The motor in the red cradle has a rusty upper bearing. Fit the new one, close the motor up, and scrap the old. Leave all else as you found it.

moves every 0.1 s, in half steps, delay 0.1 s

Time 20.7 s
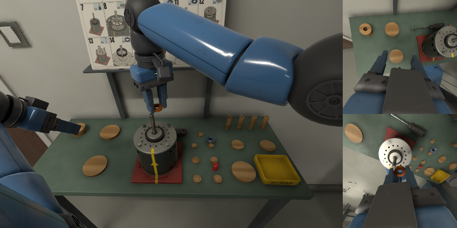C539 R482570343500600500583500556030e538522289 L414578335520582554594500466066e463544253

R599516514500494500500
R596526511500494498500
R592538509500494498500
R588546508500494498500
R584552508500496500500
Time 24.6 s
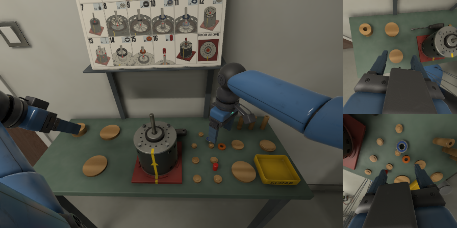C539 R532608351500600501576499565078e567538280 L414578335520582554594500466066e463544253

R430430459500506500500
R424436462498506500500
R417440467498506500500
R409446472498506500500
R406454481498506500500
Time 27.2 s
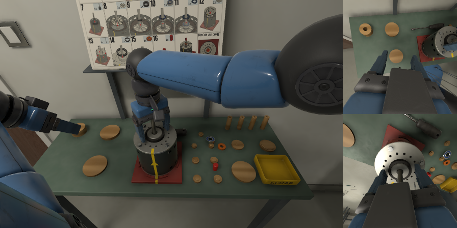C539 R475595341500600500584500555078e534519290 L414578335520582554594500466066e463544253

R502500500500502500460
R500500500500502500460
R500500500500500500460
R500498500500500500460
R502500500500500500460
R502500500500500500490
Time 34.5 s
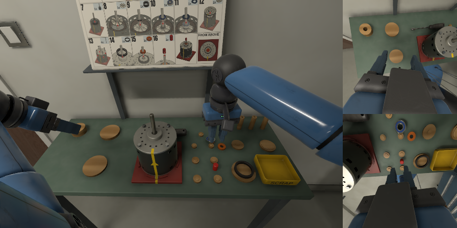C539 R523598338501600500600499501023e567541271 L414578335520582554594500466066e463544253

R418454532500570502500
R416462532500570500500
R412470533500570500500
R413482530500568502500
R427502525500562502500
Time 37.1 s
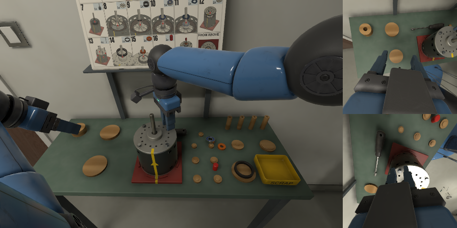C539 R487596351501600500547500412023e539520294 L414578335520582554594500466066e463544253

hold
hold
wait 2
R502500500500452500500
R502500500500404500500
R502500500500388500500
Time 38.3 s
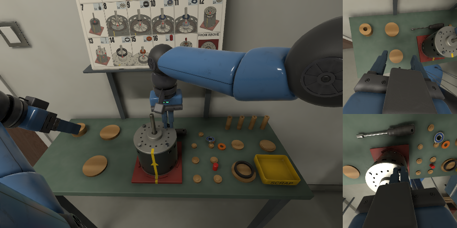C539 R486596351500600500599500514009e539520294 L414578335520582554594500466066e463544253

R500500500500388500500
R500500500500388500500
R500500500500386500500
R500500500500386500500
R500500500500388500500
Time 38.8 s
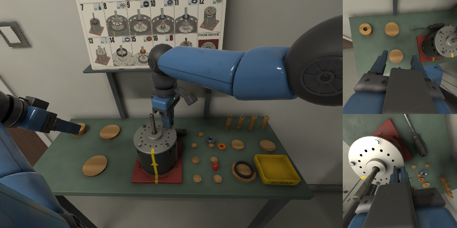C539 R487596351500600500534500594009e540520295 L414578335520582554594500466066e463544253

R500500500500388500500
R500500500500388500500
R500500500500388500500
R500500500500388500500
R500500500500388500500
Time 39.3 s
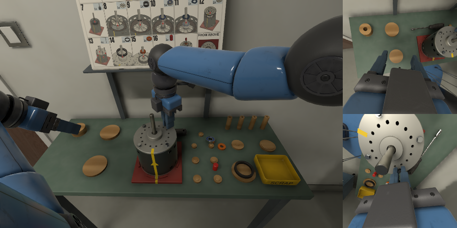C539 R487596352500600500433500574009e540520294 L414578335520582554594500466066e463544253

R502500500500388500500
R502500498500388500500
R500500498500388500500
R500500498500394500514
R502500500500434500509
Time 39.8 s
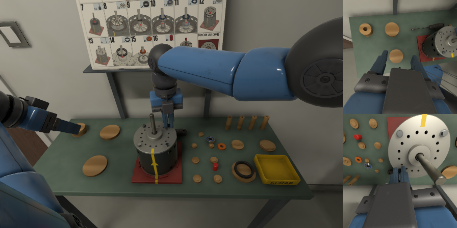C539 R486596352500600500403500476009e540520294 L414578335520582554594500466066e463544253

hold
hold
hold
R500498500500500500500
R500498500500508500500
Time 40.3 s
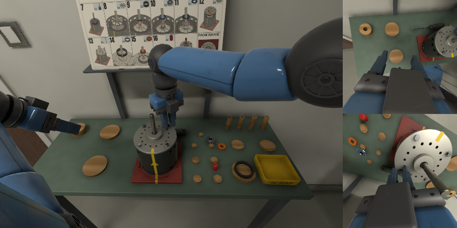C539 R487596351500600500414500449018e540520294 L414578335520582554594500466066e463544253

R500500500500548500500
R500500498500592500500
R500498500500610500500
R500500500500612500500
R500500500500614500500
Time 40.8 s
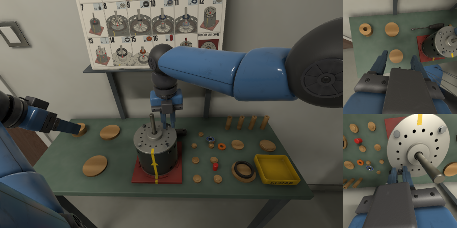C539 R487596351500600500400500504018e540520294 L414578335520582554594500466066e463544253

R500498500500614500500
R500498500500614500500
R500500498500612500500
R500500498500612500500
R500500500500614500500
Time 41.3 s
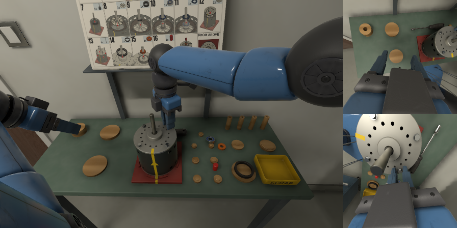C539 R487596351500600500458500591018e540520294 L414578335520582554594500466066e463544253

R500500500500614500500
R500500500500612500500
R500498500500612500500
R500498500500614500500
R500500500500614500500
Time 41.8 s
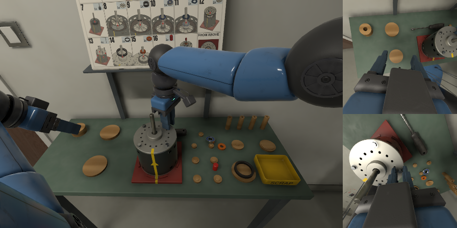C539 R486596351500600500552500586018e540520294 L414578335520582554594500466066e463544253

R502500500500612500500
R502498500500612500500
R500500500500614500500
R500500500500614500500
R500498500500612500500
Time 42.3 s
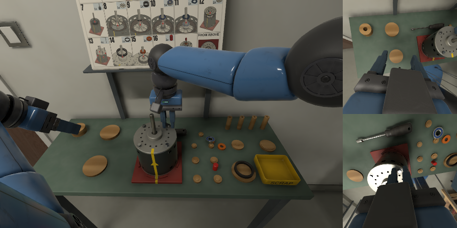C539 R487596352500600500598500482018e540520294 L414578335520582554594500466066e463544253

R500498500500612500500
R500500500500614500500
R500500500502614500500
R500498500502604500482
R500500498500564500500
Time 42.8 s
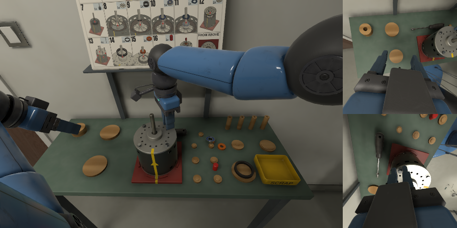C539 R487596352501600500530500405018e539520294 L414578335520582554594500466066e463544253

R500500498500522500500
hold
hold
hold
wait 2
R500498500500452500500
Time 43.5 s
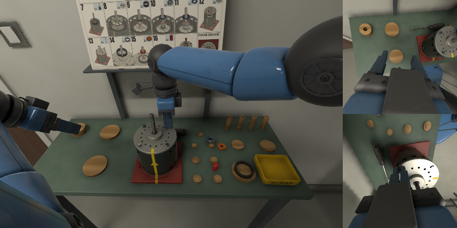C539 R487596352501600500501500400009e539520294 L414578335520582554594500466066e463544253

R500498500500404500500
R500498500498388500500
R500498498498386500500
R500498498500386500500
R500498498500386500500
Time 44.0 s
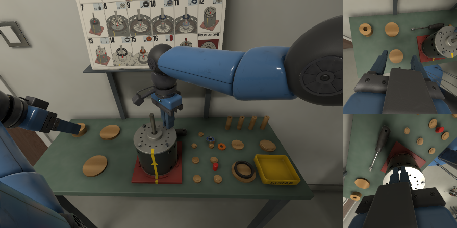C539 R487596352500600500573500431009e540520294 L414578335520582554594500466066e463544253

R500498498500388500500
R500498498500388500500
R502498498500386500500
R502498498500386500500
R502498498500386498500
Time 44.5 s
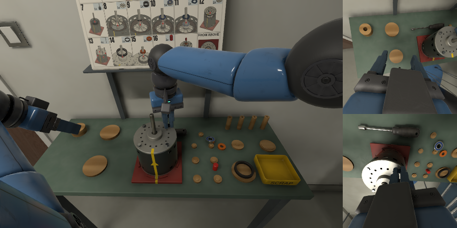C539 R486596352500600501594500533009e540520294 L414578335520582554594500466066e463544253

R502498498500388498500
R502498498500388498500
R502498498498386498500
R502498500498386498500
R502498500500388500500
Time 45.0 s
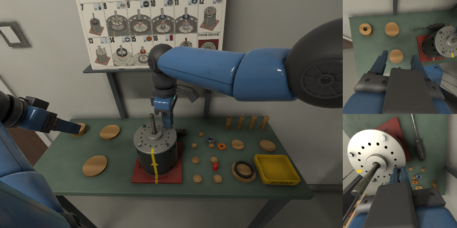C539 R486596352500600500514500599009e540520294 L414578335520582554594500466066e463544253

R502498500500388500500
R502498500500386500500
R502498500500386500500
R502498500500388500500
R500498500500388500500
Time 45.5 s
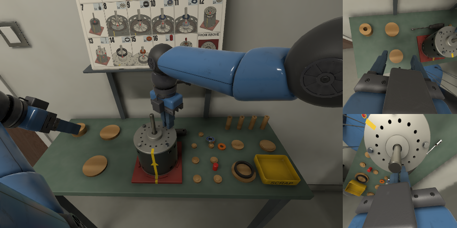C539 R486596351500600500419500558009e540520294 L414578335520582554594500466066e463544253

R500498500500386500500
R500498500500386500500
R502498500500394500514
R502498500500436500509
R500500500500478500500
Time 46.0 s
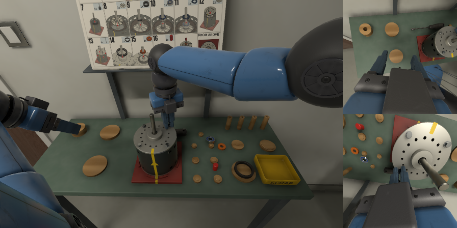C539 R487596351500600500410500457009e540520294 L414578335520582554594500466066e463544253

hold
R502498498500508500500
R502498498500550500500
R500500500500592500500
R498500500500610500500
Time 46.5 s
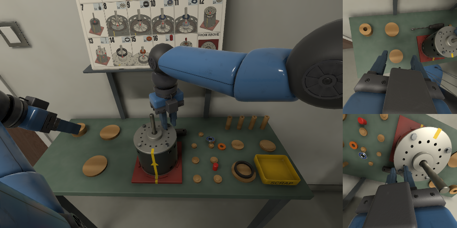C539 R487596351500600500407500463022e540520294 L414578335520582554594500466066e463544253

R500500500500612500500
R500500500500614500500
R502500500500614500500
R500498500500614500500
R500498500500614500500
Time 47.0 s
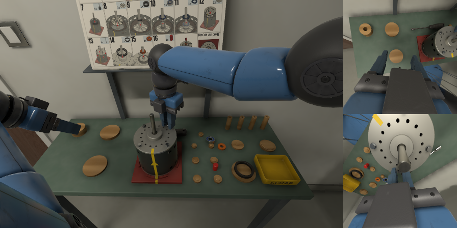C539 R487596352500600500423500564018e540520294 L414578335520582554594500466066e463544253

R500500500500612500500
R500500498500612500500
R500498498500614500500
R502500500500614500500
R502500500500614500500
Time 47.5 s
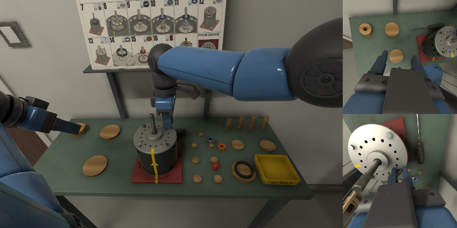C539 R486596351500600500522500598018e540520294 L414578335520582554594500466066e463544253

R500500500500612500500
R500500500500612500500
R500498500500614500500
R500498500500614500500
R500500500500612500500
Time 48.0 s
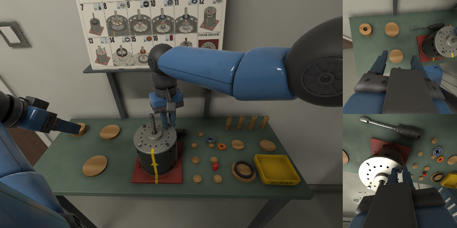C539 R487596351500600500597500526018e540520294 L414578335520582554594500466066e463544253

R500500500500614500500
R500498500502614500500
R500498500502612500500
R500500498500612500500
R500500500500614502500
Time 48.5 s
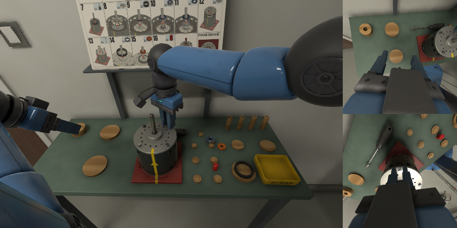C539 R487596351501600500568500426018e540520294 L414578335520582554594500466066e463544253

R500498500500606500482
R502500500500564500500
R500500500502522500500
hold
hold
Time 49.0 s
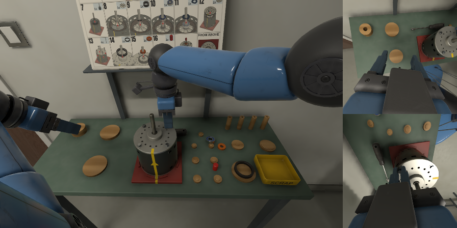C539 R487596352500600500501500400009e540520294 L414578335520582554594500466066e463544253

hold
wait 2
R500498500500450500500
R500498500500402500500
R500498498498388500500
R500498498498388500500
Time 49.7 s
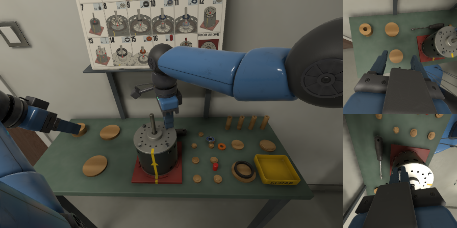C539 R487596352500600500537500407009e540520294 L414578335520582554594500466066e463544253

R500498498500388500500
R500498498500388500500
R500498498500386500500
R500498498500386500500
R500498498498386498500
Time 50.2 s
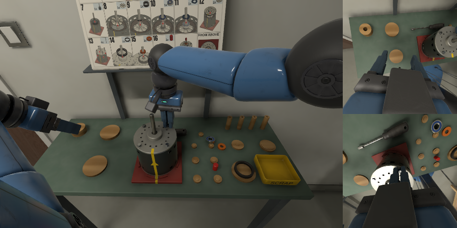C539 R487596352500600501599500490009e540520294 L414578335520582554594500466066e463544253

R502498498500386498500
R502498498500388500500
R502498498500388500500
R502498498500386500500
R502498498500386498500
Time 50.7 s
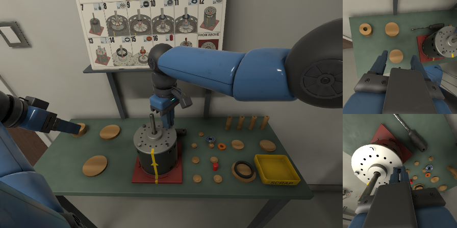C539 R486596352500600500564500577009e540520294 L414578335520582554594500466066e463544253

R502498498500388498500
R502498500500386500500
R502498500500386500500
R502498500500388498500
R502498500500388498500
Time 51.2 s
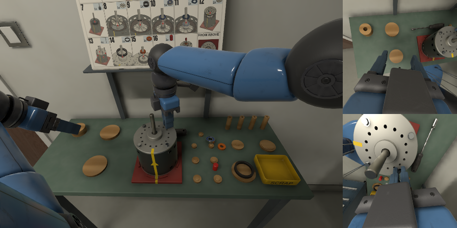C539 R486596351500600500451500587009e540520294 L414578335520582554594500466066e463544253

R502498500500386500500
R502498500500386500500
R502498500500388500500
R500498500500388500500
R500498500500394500514
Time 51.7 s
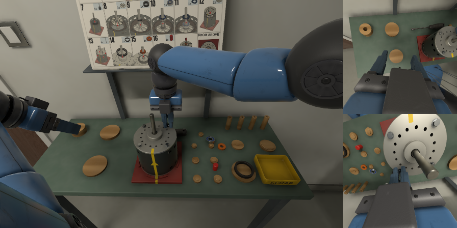C539 R487596351500600500400500497009e540520294 L414578335520582554594500466066e463544253

R500498500500434500509
R500498500500478500500
hold
R500500500
hold
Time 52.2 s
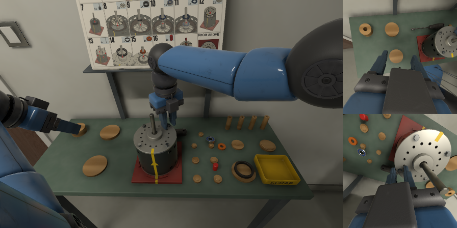C539 R487596351500600500414500448023e540520294 L414578335520582554594500466066e463544253

R502500500500508500500
R502500500500548500500
R500500500500592500500
R500498500500610500500
R500498498500612500500
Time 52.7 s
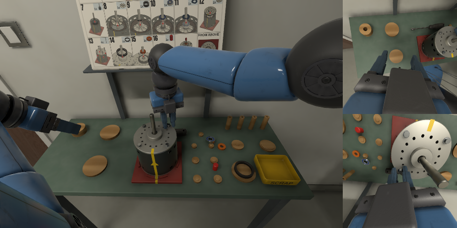C539 R487596352500600500401500483018e540520294 L414578335520582554594500466066e463544253

R500500498500614500500
R500500500500614500500
R500500500500614500500
R500500500500614500500
R500500500500612500500
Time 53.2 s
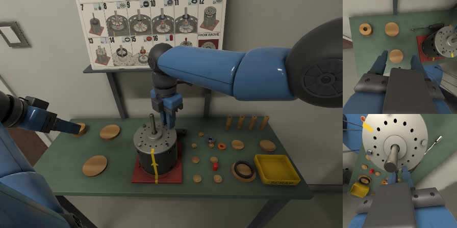C539 R487596351500600500431500572018e540520294 L414578335520582554594500466066e463544253

R500498500500612500500
R502498500500614500500
R502500500500614500500
R500500500500614500500
R500498500500612500500
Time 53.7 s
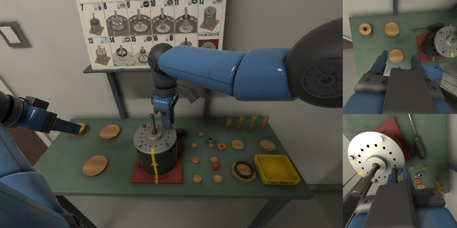C539 R487596351500600500532500595018e540520294 L414578335520582554594500466066e463544253

R500500498500612500500
R500500498500614500500
R500500500500614500500
R500498500500612500500
R500498500500612500500
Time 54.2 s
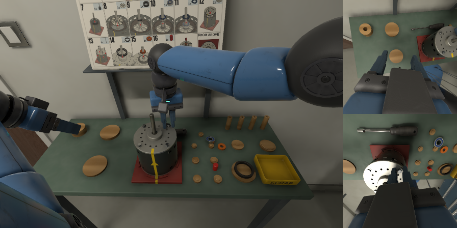C539 R487596351500600500600500504018e540520294 L414578335520582554594500466066e463544253

R500500500500614500500
R500500500502614500500
R500498500502612500500
R500500500500612500500
R502500500500606500482
